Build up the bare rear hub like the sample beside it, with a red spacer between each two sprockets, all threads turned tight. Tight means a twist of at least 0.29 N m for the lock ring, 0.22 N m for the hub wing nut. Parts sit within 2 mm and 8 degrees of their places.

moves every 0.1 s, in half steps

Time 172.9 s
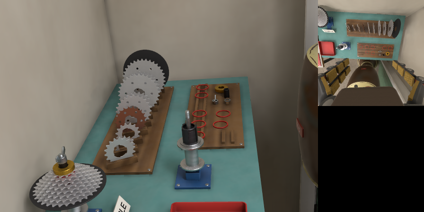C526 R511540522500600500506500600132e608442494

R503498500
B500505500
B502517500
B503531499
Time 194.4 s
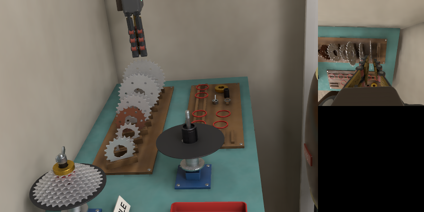C526 R474604569500600498509502600014e546484512

R502522496
R503530498498500501500
R502524499
R502512499
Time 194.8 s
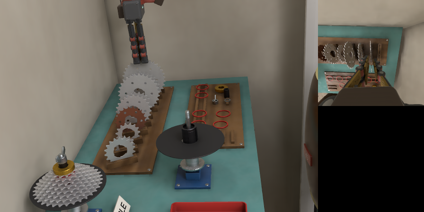C526 R474610569500600497509503600014e545487514

R502500499500498500500
hold
R502496496500500500486
hold
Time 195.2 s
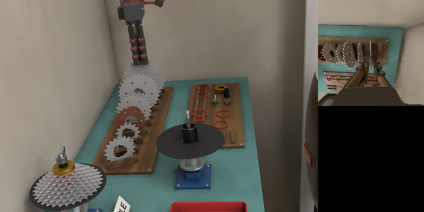C526 R474611569500600497508503600014e545487514

hold
hold
hold
hold
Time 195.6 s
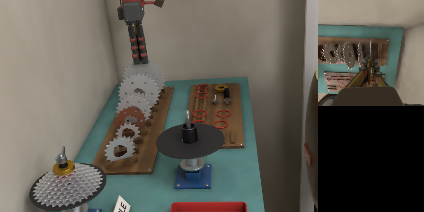C526 R474611569500600497508503600002e545487514

hold
hold
R502492499
R502478499
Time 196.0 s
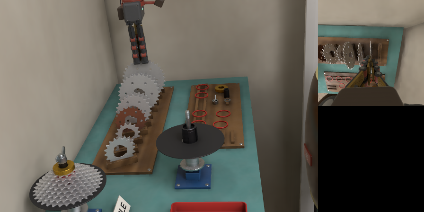C526 R474611569500600497508503600001e545487514

R502458499
R502436496507502500500
R503418490515502496500
R501408482522502496500
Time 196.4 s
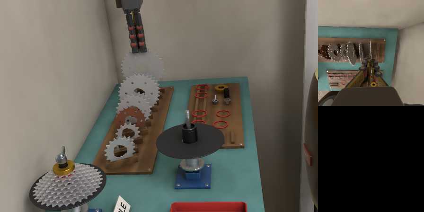C526 R474599568501600502509498600001e548481509

R500408470526502495500
R506418451528502494500
R509432431527504492500
R514456412528504494500
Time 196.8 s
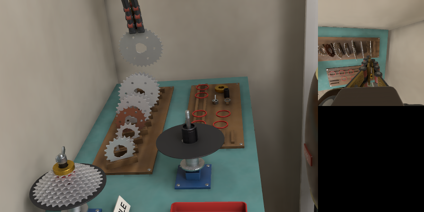C526 R474582559504597523511477597001e553468494

R517478400528504494500
R521494394527504492500
R519500396525504494500
R519506396526502495500
